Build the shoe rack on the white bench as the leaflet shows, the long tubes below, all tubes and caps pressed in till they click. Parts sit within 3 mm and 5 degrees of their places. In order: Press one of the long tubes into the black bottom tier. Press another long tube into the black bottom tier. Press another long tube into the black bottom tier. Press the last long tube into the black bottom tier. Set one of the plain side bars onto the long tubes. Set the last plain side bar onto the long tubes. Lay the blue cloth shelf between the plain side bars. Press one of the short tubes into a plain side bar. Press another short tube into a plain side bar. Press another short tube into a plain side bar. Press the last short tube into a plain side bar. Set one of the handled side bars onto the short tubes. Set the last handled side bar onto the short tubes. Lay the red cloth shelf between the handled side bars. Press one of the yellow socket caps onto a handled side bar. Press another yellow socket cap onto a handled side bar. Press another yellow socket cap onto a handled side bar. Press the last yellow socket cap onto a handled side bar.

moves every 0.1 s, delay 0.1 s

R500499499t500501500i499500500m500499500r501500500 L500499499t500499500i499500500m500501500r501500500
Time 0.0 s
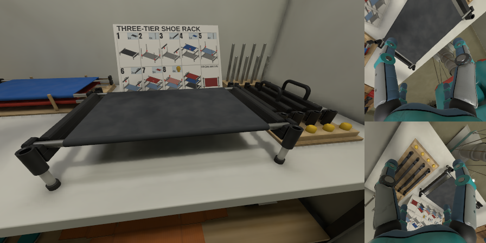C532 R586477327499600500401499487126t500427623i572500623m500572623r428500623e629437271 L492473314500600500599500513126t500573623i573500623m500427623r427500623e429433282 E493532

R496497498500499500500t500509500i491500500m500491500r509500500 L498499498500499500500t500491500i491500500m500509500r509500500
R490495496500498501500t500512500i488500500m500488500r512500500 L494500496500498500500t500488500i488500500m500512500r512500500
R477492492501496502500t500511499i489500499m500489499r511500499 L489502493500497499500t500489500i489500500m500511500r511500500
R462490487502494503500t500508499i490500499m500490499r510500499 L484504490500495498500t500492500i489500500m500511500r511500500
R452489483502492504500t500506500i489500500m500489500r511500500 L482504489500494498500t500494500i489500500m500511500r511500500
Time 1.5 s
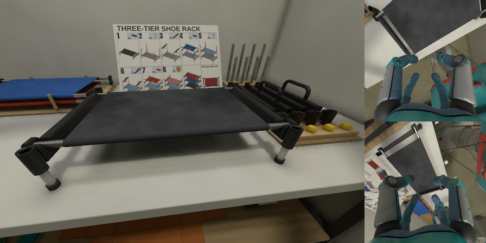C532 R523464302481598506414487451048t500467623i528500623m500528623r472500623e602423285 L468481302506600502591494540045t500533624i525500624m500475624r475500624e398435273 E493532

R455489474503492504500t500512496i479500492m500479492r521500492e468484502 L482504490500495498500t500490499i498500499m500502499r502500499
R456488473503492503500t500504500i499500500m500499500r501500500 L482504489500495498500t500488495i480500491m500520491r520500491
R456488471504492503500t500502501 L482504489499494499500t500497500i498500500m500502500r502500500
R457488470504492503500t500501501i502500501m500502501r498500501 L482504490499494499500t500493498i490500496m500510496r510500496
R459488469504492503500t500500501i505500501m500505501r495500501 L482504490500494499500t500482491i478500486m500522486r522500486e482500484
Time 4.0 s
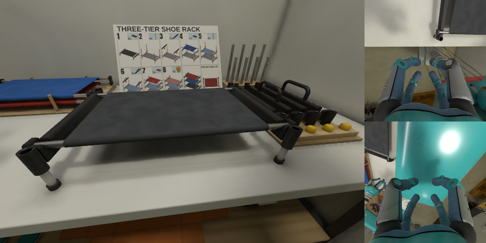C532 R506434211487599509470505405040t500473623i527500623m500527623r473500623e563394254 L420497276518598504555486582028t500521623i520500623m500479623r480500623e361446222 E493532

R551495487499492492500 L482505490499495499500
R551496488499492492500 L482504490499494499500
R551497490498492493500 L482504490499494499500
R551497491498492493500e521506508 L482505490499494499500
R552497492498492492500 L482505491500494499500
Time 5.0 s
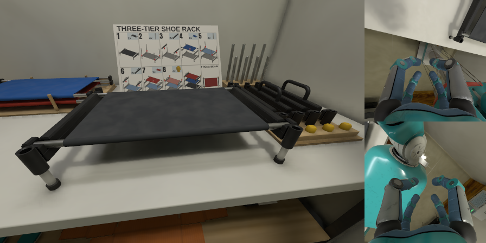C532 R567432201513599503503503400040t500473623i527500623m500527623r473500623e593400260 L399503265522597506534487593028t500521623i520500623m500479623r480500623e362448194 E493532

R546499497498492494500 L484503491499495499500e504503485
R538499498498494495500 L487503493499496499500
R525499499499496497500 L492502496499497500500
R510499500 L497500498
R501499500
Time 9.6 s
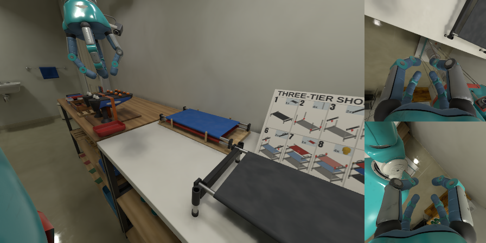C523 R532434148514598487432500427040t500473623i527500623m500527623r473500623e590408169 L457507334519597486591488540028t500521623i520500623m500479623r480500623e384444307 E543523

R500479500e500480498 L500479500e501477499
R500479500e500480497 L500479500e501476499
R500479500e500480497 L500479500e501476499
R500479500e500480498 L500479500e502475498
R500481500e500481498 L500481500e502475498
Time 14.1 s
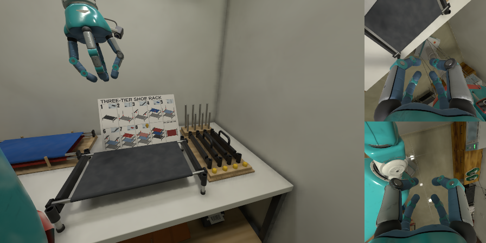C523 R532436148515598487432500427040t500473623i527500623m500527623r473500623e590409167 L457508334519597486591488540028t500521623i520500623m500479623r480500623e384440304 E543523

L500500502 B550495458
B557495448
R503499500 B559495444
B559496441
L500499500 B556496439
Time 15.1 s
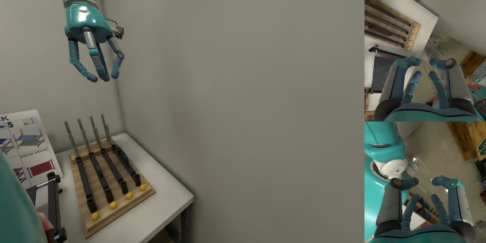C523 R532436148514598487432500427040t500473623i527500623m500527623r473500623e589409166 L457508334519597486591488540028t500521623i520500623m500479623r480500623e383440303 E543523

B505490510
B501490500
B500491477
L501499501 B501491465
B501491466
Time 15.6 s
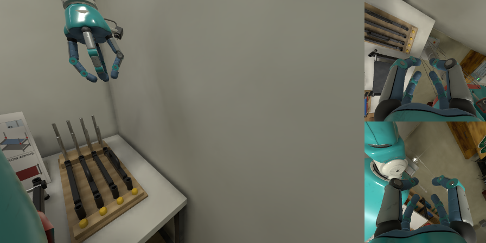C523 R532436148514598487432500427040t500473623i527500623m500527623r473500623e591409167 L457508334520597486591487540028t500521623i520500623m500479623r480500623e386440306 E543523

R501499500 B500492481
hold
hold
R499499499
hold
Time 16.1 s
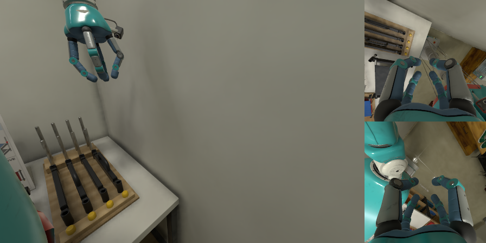C523 R532436148514598487432500427040t500473623i527500623m500527623r473500623e591409167 L457508334520597486591487540028t500521623i520500623m500479623r480500623e386440306 E543523

hold
hold
hold
hold
hold
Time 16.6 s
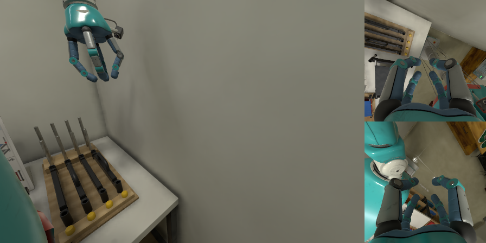C523 R532436148514598487432500427040t500473623i527500623m500527623r473500623e591409167 L457508334520597486591487540028t500521623i520500623m500479623r480500623e386440306 E543523

L494503508501497500500 B500500500
L485508516502493501500
L476513525502490501500
L470516531503487502500
L467518534504486502500
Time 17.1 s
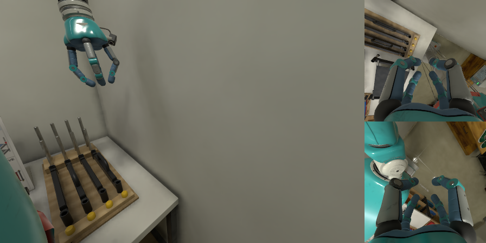C523 R532436148514598487432500427040t500473623i527500623m500527623r473500623e590409167 L450513343520598491586487550028t500521623i520500623m500479623r480500623e386439304 E543523

L467518533503486502500
L466518532503486503500
L465518532503486503500
L465517531503486503500
L463517530503485503500
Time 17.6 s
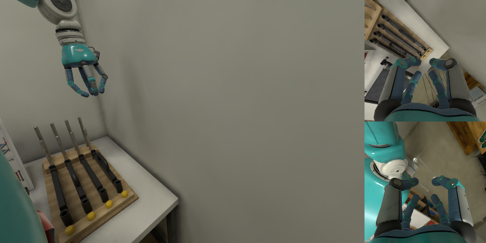C523 R532436148514598487432500427040t500473623i527500623m500527623r473500623e590409167 L429524363516599502568488573028t500521623i520500623m500479623r480500623e387440306 E543523

L461517527503485504500
L459516524503486504500
L457515521503486504500
L456514519502486503500
L455514517502486504500
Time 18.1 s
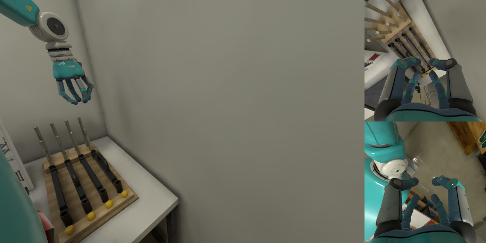C523 R532436148514598487432500427040t500473623i527500623m500527623r473500623e590409167 L406534376508599510546488588028t500521623i520500623m500479623r480500623e387443311 E543523

L454514515502486504500
L454514513502486504500
L454514513502485504500
L453515512501485504500
L454516511501486504500
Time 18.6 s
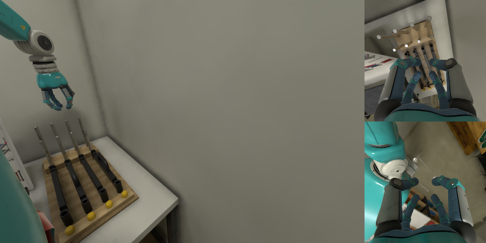C523 R532436148514598487432500427040t500473623i527500623m500527623r473500623e590409167 L383541383499599513524488596028t500521623i520500623m500479623r480500623e388448315 E543523

L454518510501486504500
L456519509501486504500
L465519507500488504500
L477518505500492503500
L489514502500495502500
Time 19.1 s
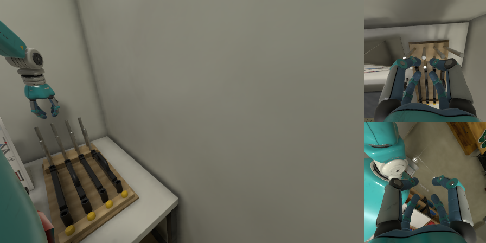C523 R532436148514598487432500427040t500473623i527500623m500527623r473500623e590409166 L361552388489599512501488599028t500521623i520500623m500479623r480500623e389461323 E543523

L497510500
L499506499
hold
L500500500
hold
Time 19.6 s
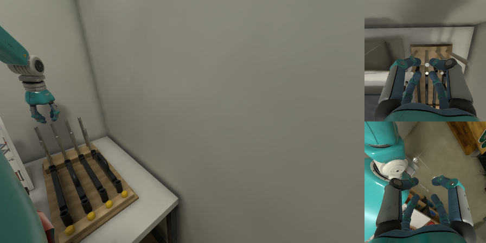C523 R532436148514598487432500427040t500473623i527500623m500527623r473500623e590409167 L359556389487598512498488599028t500521623i520500623m500479623r480500623e389466325 E543523

hold
hold
L502504500
L503511501
L503523501501499500500
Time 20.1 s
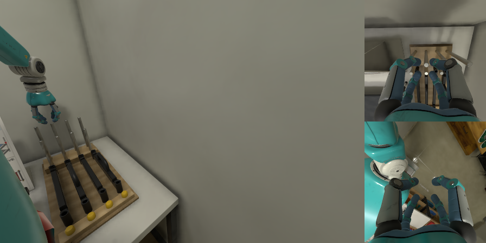C523 R532436148514598487432500427040t500473623i527500623m500527623r473500623e590409167 L360559389487599512498488599028t500521623i520500623m500479623r480500623e390468326 E543523

L502532501
L501537500500500500500
L500537500e508531509
L500531499
L500523500
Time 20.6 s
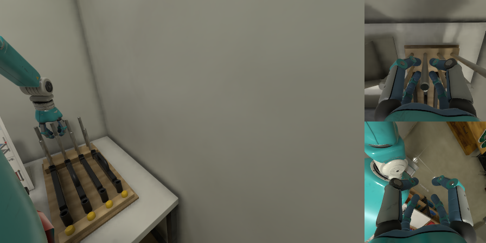C523 R532435148514598487432500427040t500473623i527500623m500527623r473500623e590409167 L361576389487598512497487599028t500521623i520500623m500479623r480500623e392480329 E543523

L499515499
L500509500
L500504500
hold
hold
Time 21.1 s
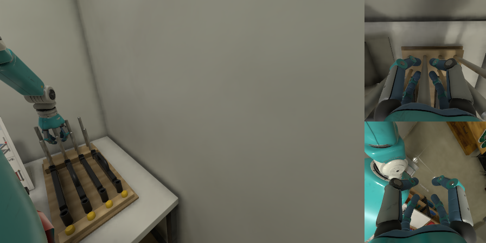C523 R532436148514598487432500427040t500473623i527500623m500527623r473500623e590409167 L360582390487598513497487599028t500521623i520500623m500479623r480500623e393487330 E543523

hold
Lt500494500i495500500m500505500r505500500
hold
Lt500494500i495500500m500505500r505500500
Lt500494500i495500500m500506500r505500500
Lt500494500i495500500m500506500r505500500
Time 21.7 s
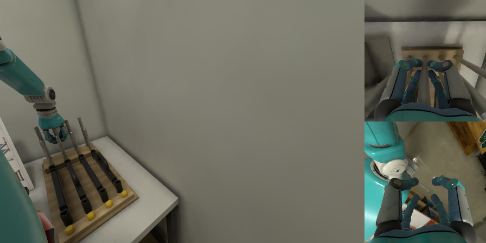C523 R532436148514598487432500427040t500473623i527500623m500527623r473500623e590409167 L360582390487598513497487599015t500513624i515500623m500485623r485500623e393487330 E543523

Li494500500m500506500r506500500
Lt500492496i489500495m500510495r510500495
Lt500479485i471500478m500528478r528500479
Lt500472476i462500464m500536465r534500467
Lt500476481i467500471m500531473r529500475
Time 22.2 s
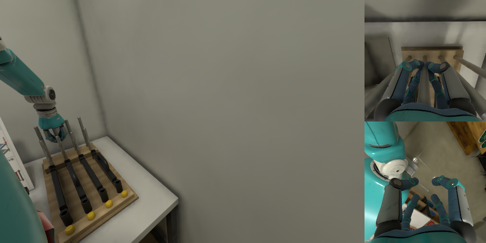C523 R532435148514598487432500427040t500473623i527500623m500527623r473500623e590409167 L360582390487598513497487599006t500510623i512500623m500490622r492500621e393487330 E543523

Lt500477483i468500473m500529476r526500478
Lt500477482i467500472m500529475r527500478
Lt500476481i466500471m500530474r528500477
L501498499
L501492499t500475481i466500470m500531474
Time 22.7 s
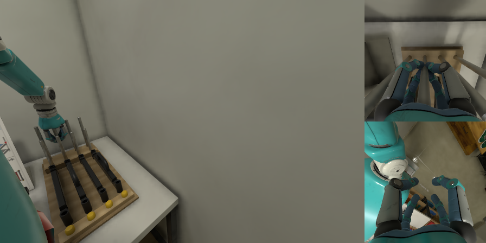C523 R532435148514598487432500427040t500473623i527500623m500527623r473500623e590409167 L361582389487598513498487599005t500510623i512500623m500491622r492500621e393487330 E543523

L500481500500499500500t500477483i468500473m500528477r526500480
L500470500500497500500t500482488i474500481m501522484r519500487
L500463500500493499500
L500460499500487499500i474501480m501523484
L500458499500483500500m501523484r520501486
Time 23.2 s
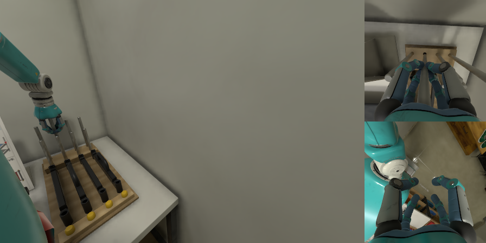C523 R532435148514598487432500427040t500473623i527500623m500527623r473500623e590409167 L360566389486598511486487598006t500510623i512500623m500490622r492500621e391473328 E543523

L500458499500482500500
L500458498500482499500
L500458497501483499500
L500459495501483499500
L501459493501482498500
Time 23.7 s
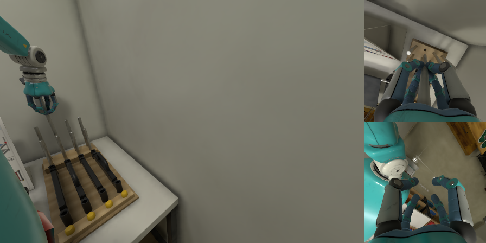C523 R532435148514598487432500427040t500473623i527500623m500527623r473500623e590409167 L360546388484598508458486589006t500510623i512500623m500490622r492500621e389462324 E543523

L502465489503483497500i473501480m501523484r519501487
L502474482504485496500
L503487475504485495500i473501480m501523484r519501487
L504502470503484495500t500481487i473501479m501523484r519501487
L507512466501484496500i473501479m501523484r519501487
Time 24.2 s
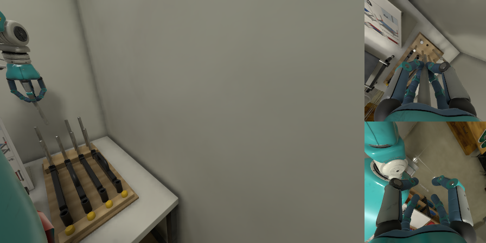C523 R532435148514598487432500427040t500473623i527500623m500527623r473500623e590409167 L362533378488599509431486571006t500510623i512500623m500490622r492500621e386448313 E543523

L509515464499483497500i473501479m501523484r519501487
L509513464498483499500i473501479m501523484r519501487e499488488
L509511464497483500500i473501479m502523484r519501487
L510511464497482500500i473501479m502523484r519501487
L510511463496482500500i473501479m502523484r519501487
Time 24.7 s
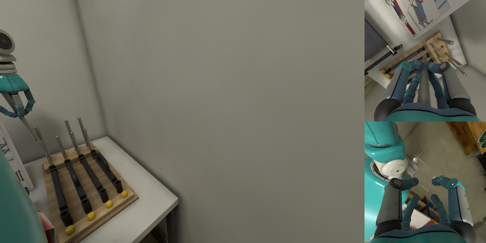C523 R532436148514598487432500427040t500473623i527500623m500527623r473500623e590409167 L367542356489599502410489542006t500510623i512500623m500490622r492500621e386439305 E543523

L511511464496483501500i473501479m502523484r519501488
L511511464496483502500i472501479m502523484r519501488
L511512465496483502500i472501478m502523483r519501487
L510514465496482502500i473501479m502523484r519501487
L508515470496484501500t501481487i473501478m502523484r519501487
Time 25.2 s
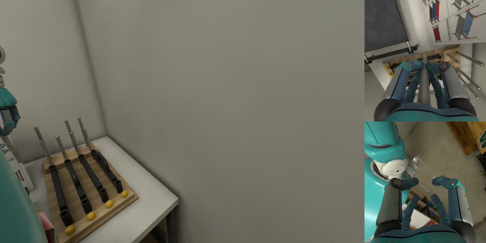C523 R532436148514598487432500427040t500473623i527500623m500527623r473500623e590409167 L373549337487599490401488512006t500510623i512500623m500490622r491500622e390435305 E543523

L507516478497487501500t501481487i473501478m502523484r519501487
L505515486498490501500t501481487i473501479m502523484r518502488
L502512494t501481487i472501479m502523484r519502488
L500508498500498500500t501481487i472501478m502523484r519502487
L500504500t501481487i472501478m502523484r519502487
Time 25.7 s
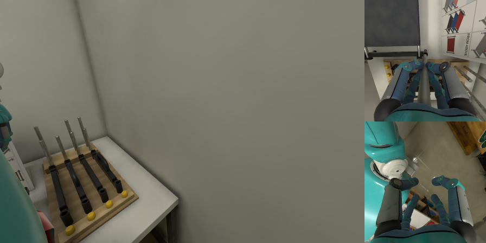C523 R532436148514598487432500427040t500473623i527500623m500527623r473500623e590409167 L375557330488598486401487497006t500510623i512500623m500490622r491500622e390438309 E543523

L499501500t501481487i472501478m502523484r519502487
Lt501481487i472502478m502523484r519502488
Lt501481487i472502478m502523484r519502488
Lt501481487i472502478m502523484r519502488
Lt501481487i472502478m502523484r519502488
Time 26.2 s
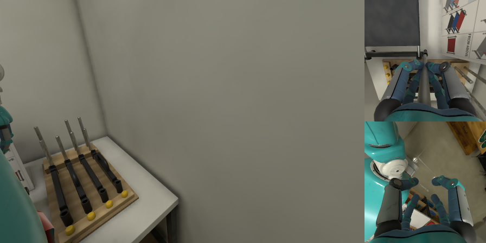C523 R532436148514598487432500427040t500473623i527500623m500527623r473500623e590409167 L375557330488598486401487497006t500510623i512500623m500490622r491500622e390438310 E543523

L501500500t501481487i472502478m502523484r518502488
L501504501500500501500t501481487i472502478m503523484r518502488
L501506502t501481487i472502478m503523484r518502488
L500506502t501481487i472502478m503523484r518502488
L500505500t501481487i472502478m503523484r518502488
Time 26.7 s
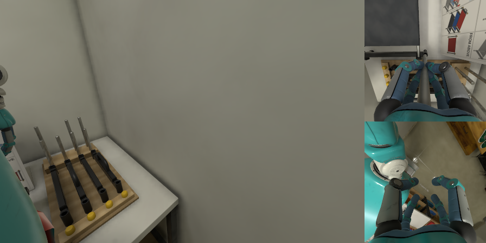C523 R532436148514598487432500427040t500473623i527500623m500527623r473500623e590409166 L375560330487598486401486497006t500510623i512500623m500490622r491500622e390440311 E543523

L500506499t501481487i472502478m503523484r518502488
L500506500t501481487i472502478m503522484r518502488
L500505500t501481487i472502478m503522484r518502488
L500503500i472502477m503522484r518502488
Lt501481486i472502477m503523484r518502488
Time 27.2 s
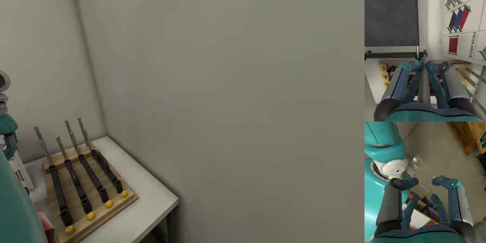C523 R532436148514598487432500427040t500473623i527500623m500527623r473500623e590409167 L375563330487598486401486497006t500510623i512500623m500490622r491500622e389443313 E543523

Lt501481486i472502477m503523484r518502488
Lt501481486i471502477m503523484r518502488
Lt501480486i471502477m503523484r518502488
L500501500t501480486i470502476m503524483r519502487
L500506500t501479486i470502475m503524483r519502487
